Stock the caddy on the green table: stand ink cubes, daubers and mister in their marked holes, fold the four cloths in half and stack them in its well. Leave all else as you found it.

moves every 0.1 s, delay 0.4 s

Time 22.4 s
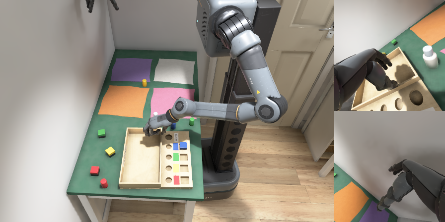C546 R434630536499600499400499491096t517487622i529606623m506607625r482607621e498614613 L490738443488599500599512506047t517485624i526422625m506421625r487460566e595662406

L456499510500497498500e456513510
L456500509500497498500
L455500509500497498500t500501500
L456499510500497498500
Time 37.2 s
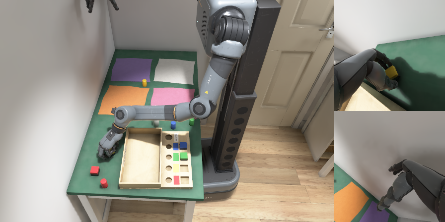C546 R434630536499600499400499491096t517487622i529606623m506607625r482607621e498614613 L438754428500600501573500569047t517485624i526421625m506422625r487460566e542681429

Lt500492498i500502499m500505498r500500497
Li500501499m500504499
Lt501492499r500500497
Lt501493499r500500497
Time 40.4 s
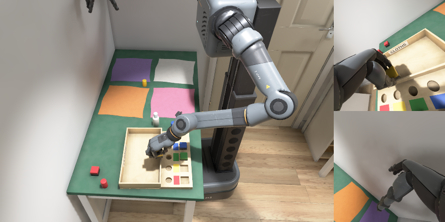C546 R434630536499600499400499491096t517487622i529606623m506607625r482607621e498614613 L498736412497600500598503517030t517477623i526430625m506431625r487458558e601651400

L526518493
L520523495
L513520497
L508514498
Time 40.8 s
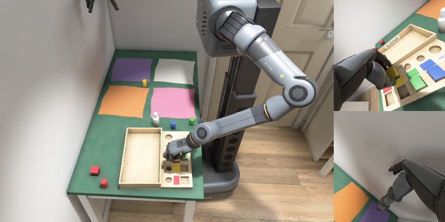C546 R434630536499600499400499491096t517487622i529606623m506607625r482607621e498614613 L517737407496600500600504500030t517477623i526430625m506431625r487458558e612637401

hold
hold
hold
L500500500
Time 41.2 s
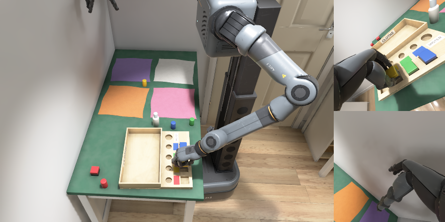C546 R434630536499600499400499491096t517487622i529606623m506607625r482607621e498614613 L524746405496600500600504498030t517477623i526430625m506431625r487458558e616639406

L500501500
L500502499
L500503499
L499504499
L499504499
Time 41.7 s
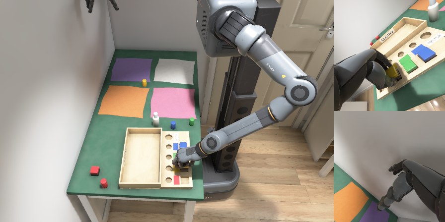C546 R434630536499600499400499491096t517487622i529606623m506607625r482607621e498614613 L525747404496600500600504498030t517477623i526430625m506431625r487458558e616640406

L500504499
L500504500
L500503500
L500503500
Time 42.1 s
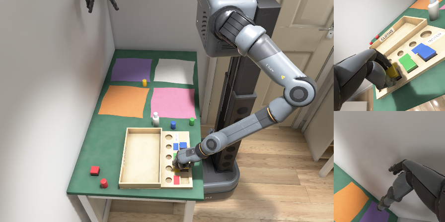C546 R434630536499600499400499491096t517487622i529606623m506607625r482607621e498614613 L524748404496600500600504498030t517477623i526430625m506431625r487458558e616641406

L501504500
L501504500
L500504500
L499504500
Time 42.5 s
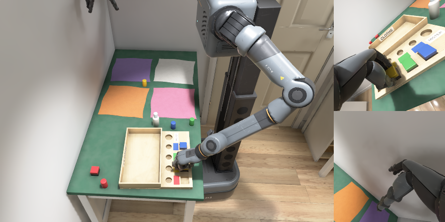C546 R434630536499600499400499491096t517487622i529606623m506607625r482607621e498614613 L524750404496600500600504498030t517477623i526430625m506431625r487458558e615643407

L500503500
L500500500
hold
hold
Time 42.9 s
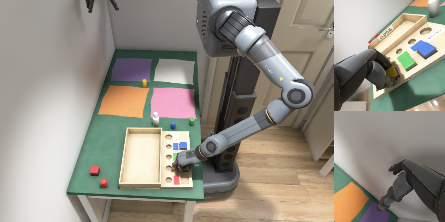C546 R434630536499600499400499491096t517487622i529606623m506607625r482607621e498614613 L525752404496600500600504498030t517477623i526430625m506431625r487458558e615644407

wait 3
Lt500495499i500503499m500503500
L501500500t500498500i500501500m500501500
Lt500501500i500499500m500500499
Lt500501500m500499499
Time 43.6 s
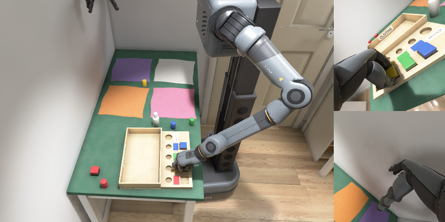C546 R434630536499600499400499491096t517487622i529606623m506607625r482607621e498614613 L524752404496600500600504498030t517477623i526430625m506431625r487458558e615644407

Lt500502500i500498500m500498500
Lt500502500i500497500m500497500
Lt500505500i500495500m500495500
Lt500507500i501495500m500494500r500501504
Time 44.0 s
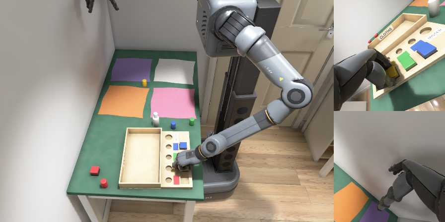C546 R434630536499600499400499491096t517487622i529606623m506607625r482607621e498614613 L525752404496600500600504498032t517479624i526430625m506430625r487458558e615644407

Lt500507500r500501505
Lt500504500m500498500r500501506
Lt500499500r500501505
Lt500497500
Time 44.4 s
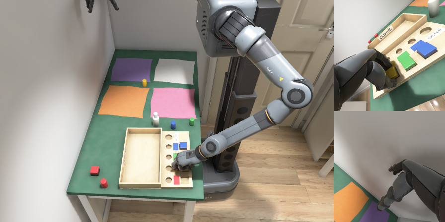C546 R434630536499600499400499491096t517487622i529606623m506607625r482607621e498614613 L525752404496600500600504498039t517481623i526425625m506426625r487458558e615644407

Lr500500502
hold
hold
L500494500
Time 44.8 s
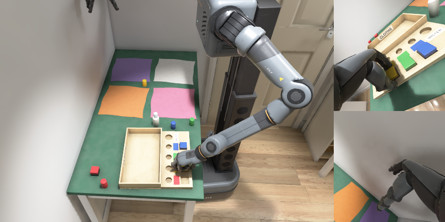C546 R434630536499600499400499491096t517487622i529606623m506607625r482607621e498614613 L525752404496600500600504498046t517486624i526423625m506423625r487460565e615644408

L500488500t500501500i500499500m500499500
L500481500
L498476500
L488474500
L477476500
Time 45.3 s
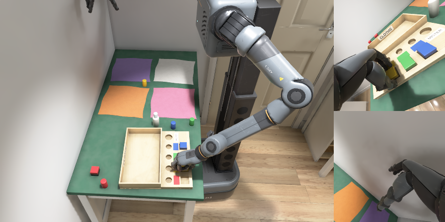C546 R434630536499600499400499491096t517487622i529606623m506607625r482607621e498614613 L525751404496600500600504498044t517484624i526423625m506423625r487460567e615644407

L465485499
L458496499500501499500t500501500i500499500m500499500
L455500498
L455500498
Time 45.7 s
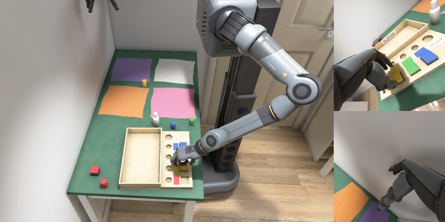C546 R434630536499600499400499491096t517487622i529606623m506607625r482607621e498614613 L523741404496600500600504498046t517484623i526422625m506422625r487460567e615636403

L455499499
L455499499
L455500499500501500500
L455500499500501499500
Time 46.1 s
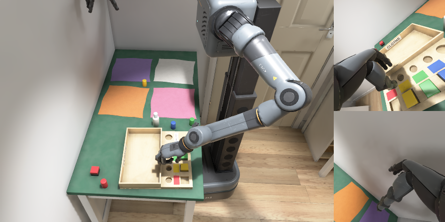C546 R434630536499600499400499491096t517487622i529606623m506607625r482607621e498614613 L506738404497600500600503497047t517485623i526422625m506421625r487460567e602637394

L455500498
L455499499t500501500i500499500m500499500
L455499500
L456499500
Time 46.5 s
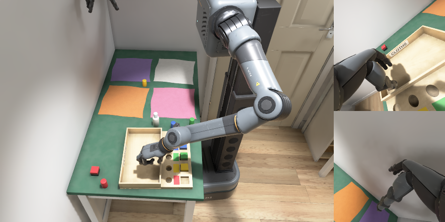C546 R434630536499600499400499491096t517487622i529606623m506607625r482607621e498614613 L486738403497600500600503496047t517485623i526421625m506421625r487460567e585641388

L456500499500501500500
L455500499
L454499499
L454499500t500501500e458503510
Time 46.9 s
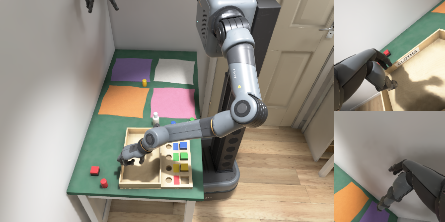C546 R434630536499600499400499491096t517487622i529606623m506607625r482607621e498614613 L466738403499600500600501496048t517485623i526421625m506421625r487460567e568645386

L455500499499500499500e457502513
L457503499
L465514500
L475525499t500499500
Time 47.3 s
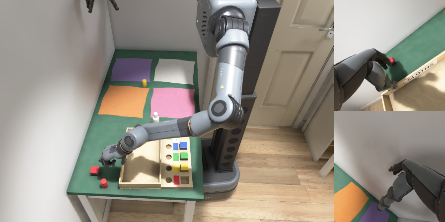C546 R434630536499600499400499491096t517487622i529606623m506607625r482607621e498614613 L447738403499600501600501495049t517486623i526421625m506420625r487460567e550648389

L486528499
L494526499
L498521499
L499515499
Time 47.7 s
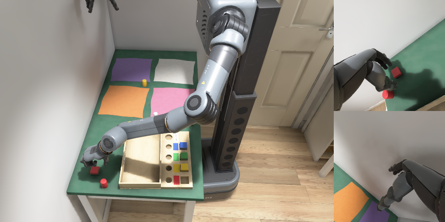C546 R434630536499600499400499491096t517487622i529606623m506607625r482607621e498614613 L429741403500600500600500495050t517486623i526421625m506420625r487460567e532650396

L499508500
L500502500
hold
hold
